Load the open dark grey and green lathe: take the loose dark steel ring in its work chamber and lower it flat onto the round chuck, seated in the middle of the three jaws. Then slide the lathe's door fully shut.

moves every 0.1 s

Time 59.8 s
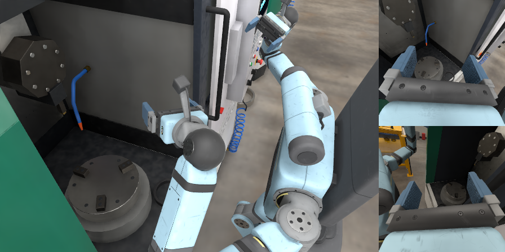C545 R562615470430507429432462563094e607686569 L489608372456521588589520540094e483681282

L500500500500500500460
R504497503 L498505505499500499460
R511492507 L495513514498499498460
R518487512500501500500 L492521523497499497500
R522483515 L490528530496499496500
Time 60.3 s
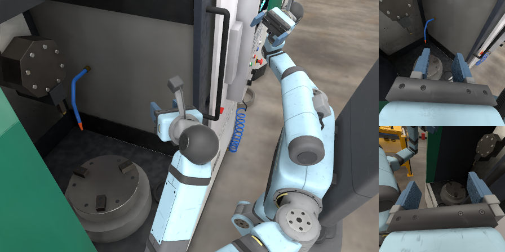C545 R568611474429507430433462564094e610685570 L486615379456526586590518540046e482683284

R523482515 L488534532495498496500
R520484513500501500500 L487539532495498495500
R516487510 L488543531494498494500
R512491507 L489545529494497494500
R507495505 L490548525494497494500
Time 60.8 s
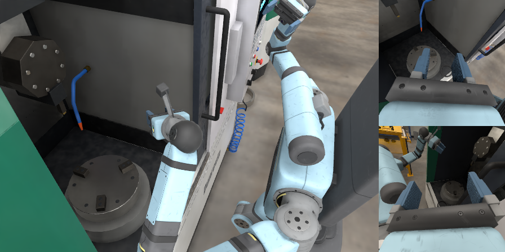C545 R577604479429507430434462564094e615682570 L480636395456538581590514542046e478690291

R502498502 L491550522493498493500
L492551518493497493500
L493553513493497493500
L494554509492497493500
L496554505492497493500
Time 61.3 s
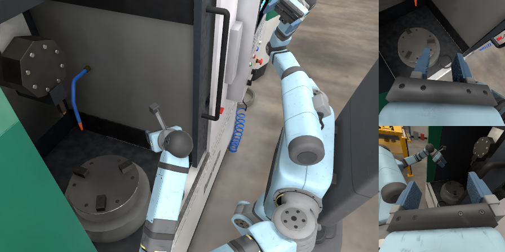C545 R578603480429507430434462564094e615681570 L476668405458556572589508546046e478701293

L497555503493497493500
L498556503493497493500
L498555504493496493500
L499554507493495492500
L500554511494493492500
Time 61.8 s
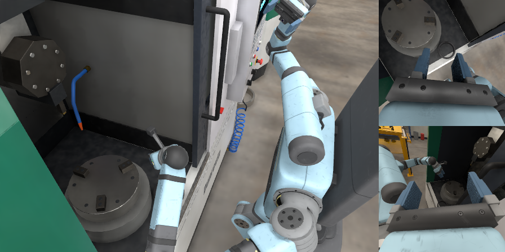C545 R578603480429507430434462564094e615681570 L475699408462570560585501552046e481713292

L499553515494492493500
L499551518494491493500
L500550521495490493500
L501548524495489493500e497519528
L501546527495488493500
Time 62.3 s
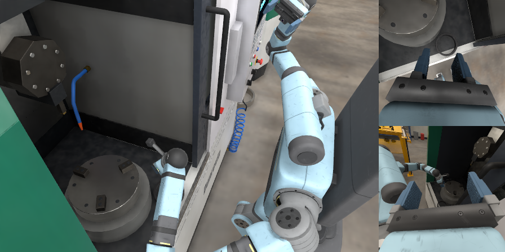C545 R578603480428507430434462564094e615681570 L475727419462581545573497568046e481725304

L502545529496487494500
L502544531496486494500
L502541533496486494500
L503540535496485494500
L503540535497485494500
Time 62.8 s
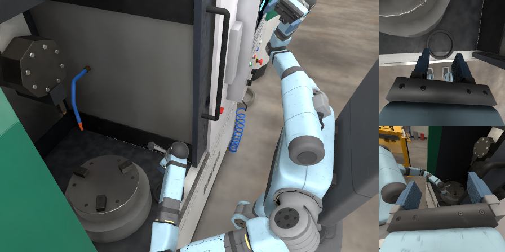C545 R578603480428507430434462564094e615681570 L476751438462588528551495586046e482737327

L503540535497485494500
L502541533497485494500
L502542532497485494500e511513539
L502545528496484494500e507504534
L501547522496484494500e509505530
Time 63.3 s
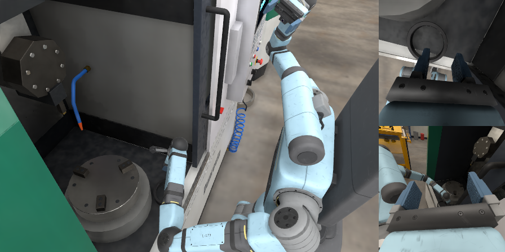C545 R578603480428507430434462565094e615681570 L477773454467594512526497597046e487745349

L500545516497486495500
L500540510498489496500
L500531505499491497500
L500523502499494497500
L500513501500497498500
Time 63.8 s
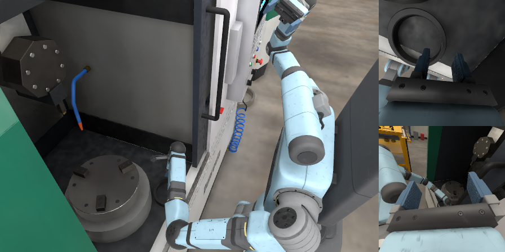C545 R578603480428507430434462564094e615681570 L477794459474596501505500600046e494750358

L500505500
hold
L500500499
hold
L499505501
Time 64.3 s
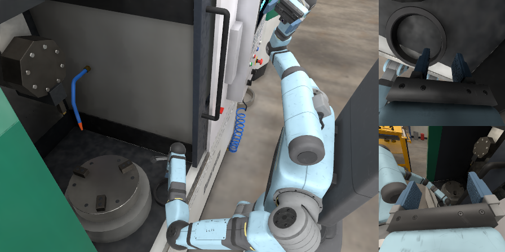C545 R578603480429507430434462564094e615681570 L477795459474596502504500600046e494751358

L499513502
L499522503
L499528504
L499530504
L500530502
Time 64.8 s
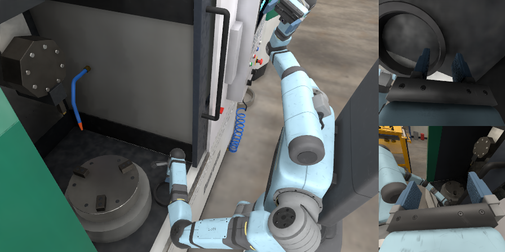C545 R578603480429507430434462564094e615681570 L477807461474596501504500600046e498754361

L500526501
L500520500e503503503
L500514500e498497503
L500509500e496495502
L500504500e497496502
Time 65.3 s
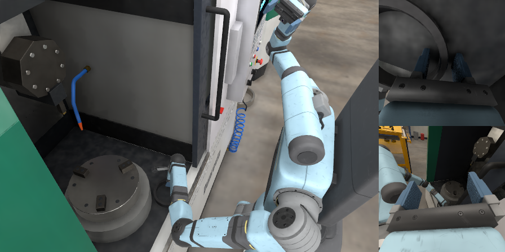C545 R578603480429507430434462564094e615681570 L477818461474596501504500600046e499755362

L500501500
hold
hold
L500500500500500500460
L500500500500500500460
L500500500500500500460
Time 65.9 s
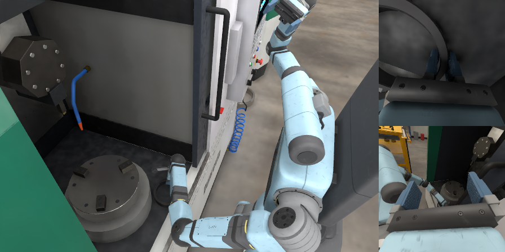C545 R578603480429507430434462564094e615681570 L477818461474596501504500600018e498754362

hold
hold
R500500500
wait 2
L499495499504500500500
L499489499508500500500
L500484498512500500500
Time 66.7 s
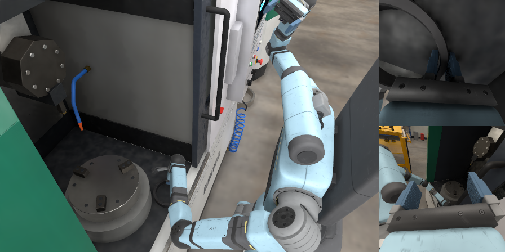C545 R578604480429507430434462565094e615681570 L477817461474596504504497600018e498755360

L500480497515501500500
L500477495518501500500
L500476493519500499500
L500476491519500499500
L500476490519500500500
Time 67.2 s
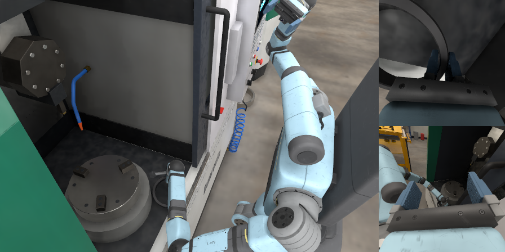C545 R578603480429507430433462564094e615681570 L477805458475590536504464593018e496757341

L500477488519500500500
L500478487519501499500
L500479485519501499500
L500480484519501500500
L500479483519501500500e508501462
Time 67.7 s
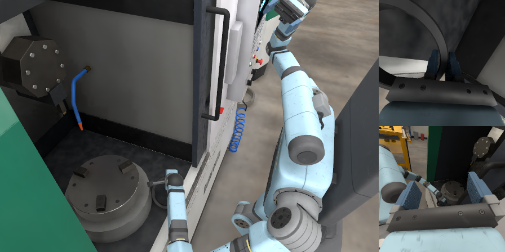C545 R578603480429507430433462564094e615681570 L476793450477572566503433574018e500760320

L500476482518501499500e506498463
L501463483516502499500e502493468
L502446485512502500500e495486475
L502439491507502501500e489481485
L502440496503502501500e486481495
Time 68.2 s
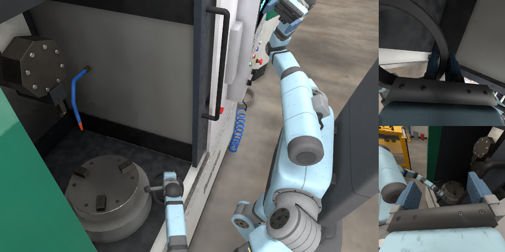C545 R577603480429507430433462564094e615681570 L477772442481551584503415553018e500756304

L502441501e483481502
L503441503501501501500e482481507
L503440504e481480509
L501441503e480477511
L492442503e479474512
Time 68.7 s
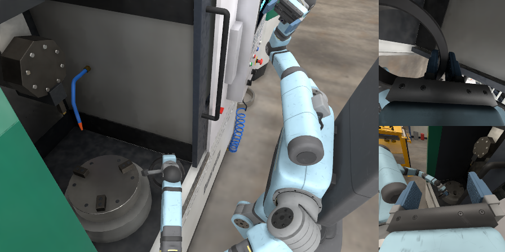C545 R577603480429507430433462564094e615681570 L478745443482550585504414551018e491745307

L482447503499501501500e479472511
L468457503e481472509
L457468501500501502500e485475506
L450481499e489480504
L447490498e491484505
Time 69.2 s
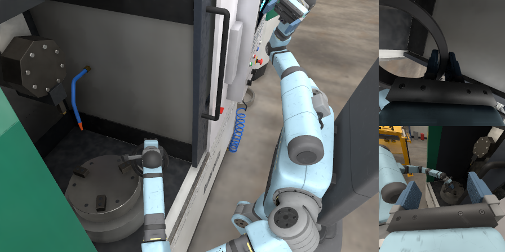C545 R577603480428507430434462565094e615681570 L458723444483549585506414551018e482733311

L447494496e492487507
L447496495e493489508
L447497494498500500500e493489510
L448498493e493490514
L450499491e494492514
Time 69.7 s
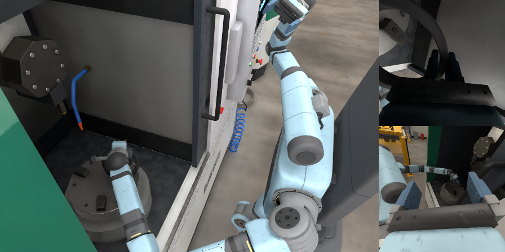C545 R577603480428507430434462565094e615681570 L431724443484549585506414551018e479728317

L454500491e495492514
L461499492e495492514
L469498493499500501500e495492513
L478498494e496494510
L485497495e497495507
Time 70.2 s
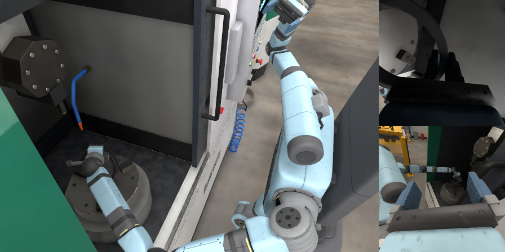C545 R577604480429507430433462565094e615681570 L407726439484549586507414551018e477726324

L494495497e497495504
Le498496501
hold
L502495499
hold
hold
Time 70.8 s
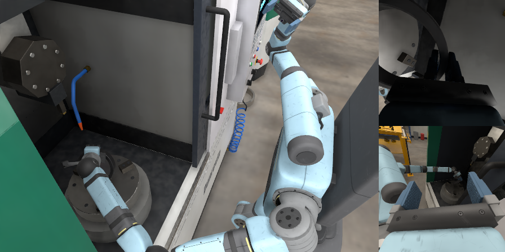C545 R577603480429507430433462564094e615681570 L405726439484549585506414551018e477726325

L502495499498500500500
L503494499
hold
hold
hold
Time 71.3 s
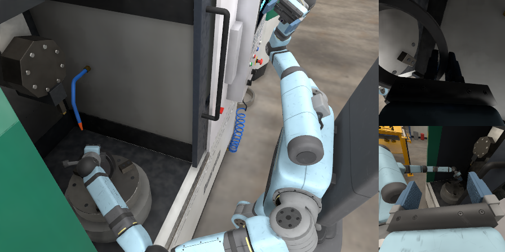C545 R577603480429507430433462564094e615681570 L405726439484550585506415552018e476725325

L502503496498501501500
L502512494496501501500
L502520495493501501500
L502522499491501501500
L503520505488500501500
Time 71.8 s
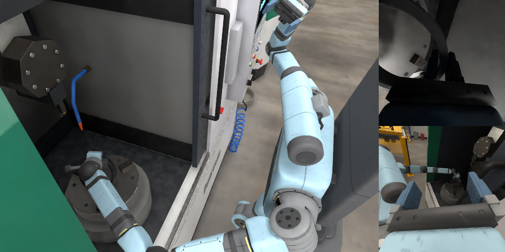C545 R577603480429507430433462564094e615681570 L405737438485559580508420560018e477726325

L503515509486500502500
L504511510484501503500
L504511509482500503500
L503510509482500503500
L503511508482500503500
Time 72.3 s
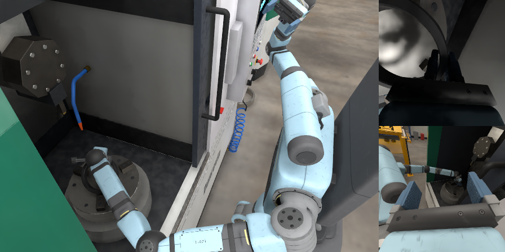C545 R577603480429507430433462564094e615681570 L406746444482579559511442581018e474720335

L503512507482500503500
L503513505482500503500
L502515503482500503500
L502515502482500503500
L502516502482500503500
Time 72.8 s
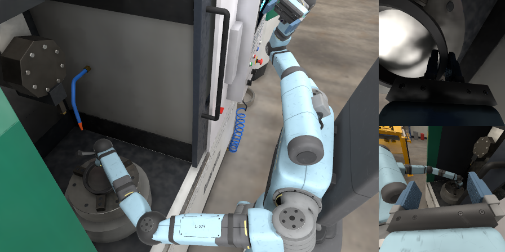C545 R577603480428507430433462565094e615681570 L407757447478593531513472595018e474715348

L502515501483500503500
L502513500485501503500
L501512499488500502500
L501510499490500502500
L501508499491500502500
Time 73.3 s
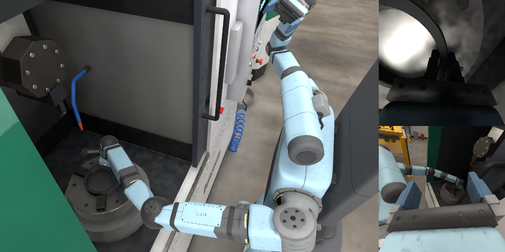C545 R577603480429507430434462565094e615681570 L407766447474596508514495599018e476713360

L500504498493500501500
L501501499496501501500
hold
hold
L501497500499500501500
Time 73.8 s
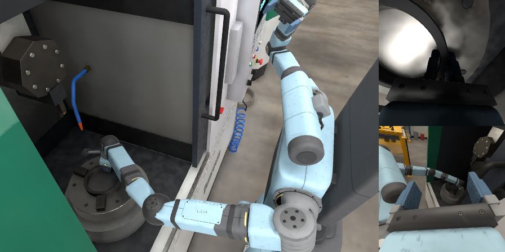C545 R577603480429507430433462564094e615681570 L407768447474597504514500599018e477713364

hold
hold
hold
L501496500500500502500
L501497500
L501499500
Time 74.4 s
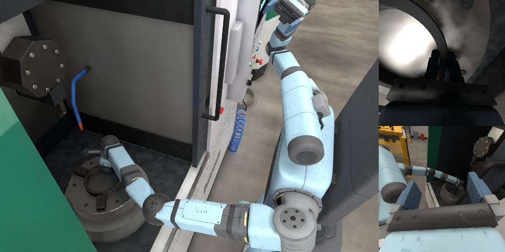C545 R577603480429507430433462564094e615681570 L407768447474597504514500599018e477713364

L501500500
L500499500
L500498500
hold
hold
L500499500501499502528
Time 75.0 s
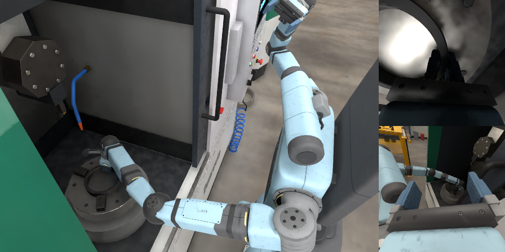C545 R577603480429507430433462564094e615681570 L407769447475597503514500599018e477713364

hold
L500497500
L501495500500500502500
L501493499
L502489499500500500500
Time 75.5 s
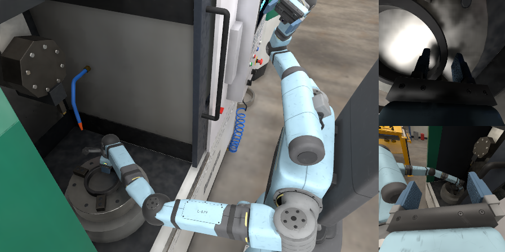C545 R578603480429507430434462564094e615681570 L408766447473596504514500599046e476712363

L504478498
L508467498501501501500
L515459499502503502500
L523456499503505503500
L528455499504506505500
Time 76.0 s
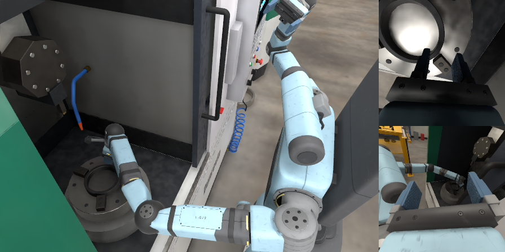C545 R578603480429507430434462564094e615681570 L416745446469595509520497598046e472705353

L531457500505507506500
L533457501505508506500
L533457501505509506500
L532458501505508505500
L532457501505508505500
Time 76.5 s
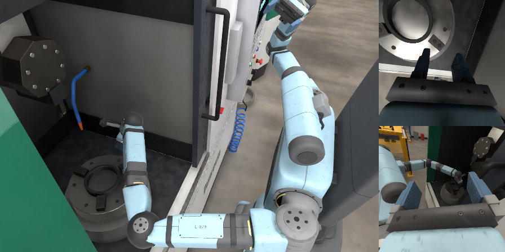C545 R578603480429507430433462564094e615681570 L434721446461589523535491593046e470698339

L533457500505509506500
L533456501505509507500
L533457501505508506500
L533457501505508506500
L533458502505509506500
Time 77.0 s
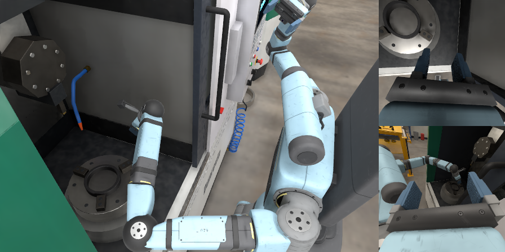C545 R578603480429507430433462564094e615681570 L453697446455580539551488585046e469689333

L533457503505509506500
L534458503505508506500
L535459504505508506500
L536460506505508506500
L537460508505509506500
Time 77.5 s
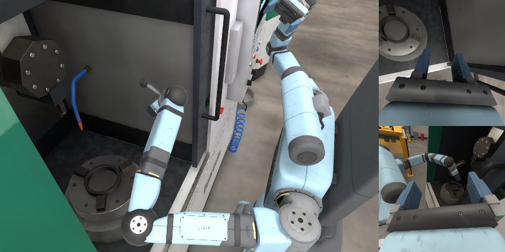C545 R578603480429507430434462564094e615681570 L473673449453570554566487574046e470680334

L537461509505509506500
L538461510505508506500e503477512
L539462511505508507500e504476515
L539463513506508507500e505477517
L539465515506508506500
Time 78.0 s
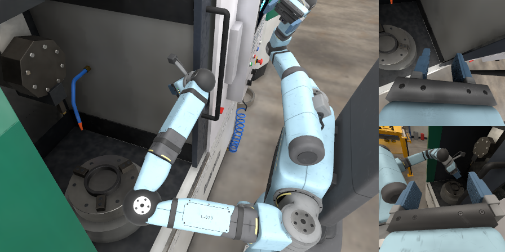C545 R578603480429507430434462564094e615681570 L495652455455558568578489562046e472667342

L539466516505508506500
L540467517505508506500
L541468518505508506500
L541468519505508506500
L542470521505508506500
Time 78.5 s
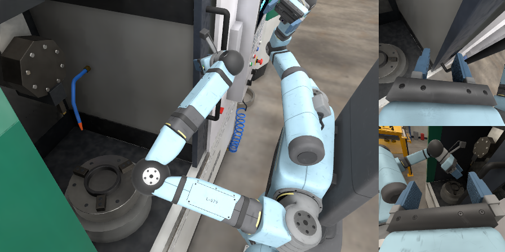C545 R578603480429507430434462564094e615681570 L517634465460546579588494548046e477654356

L542472522505508506500
L541473523505507506500
L536477521504506505500
L530482518503506504500
L522488513503505503500
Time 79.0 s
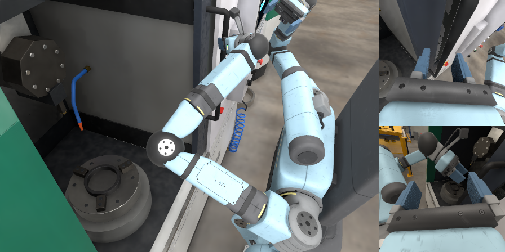C545 R578603480429507430434462564094e615681570 L538621476466536587593500536046e486644370

L515492508503503502500
L507495504
hold
hold
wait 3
L499502500
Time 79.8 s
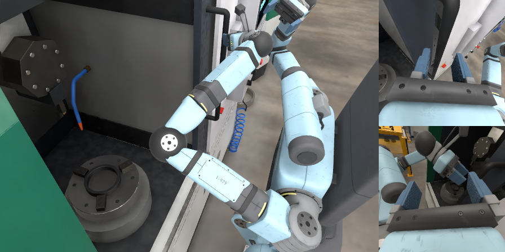C545 R578603480429507430434462564094e615681570 L540619478467534588594500535046e488642373

L498502500
hold
hold
hold
L497500508500500500506
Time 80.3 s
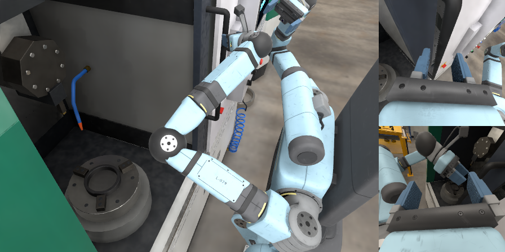C545 R578603480429507430434462564094e615681570 L540620478467534588594500535046e488642373

L494500517
L491501524
L489501528
L491500527
L492499522
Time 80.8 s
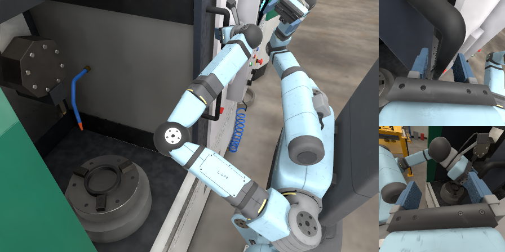C545 R578603480429507430434462565094e615681570 L535620492467534588594500535052e491644380

L495500515
L496500509
L498500504
hold
hold
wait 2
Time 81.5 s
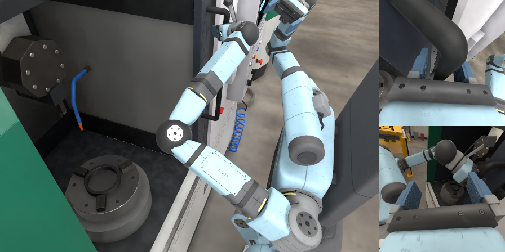C545 R578603480429507430434462564094e615681570 L533620495467534588594500535052e492644382

L500500500500500500460
L500500500500500500460
L500500500500500500460
L500500500500500500474
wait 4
L499500498
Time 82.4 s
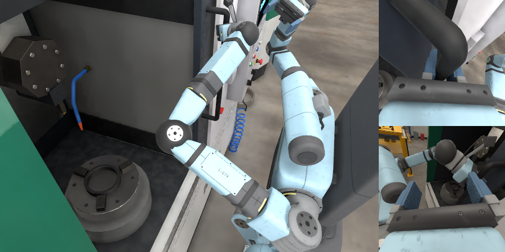C545 R578603480429507430434462564094e615681570 L533620495467534588594500535022e492644382

L497500495500499500500
L495500490500498500500
L493500484500497500500
L490500477500496500500
L488500471500495500500
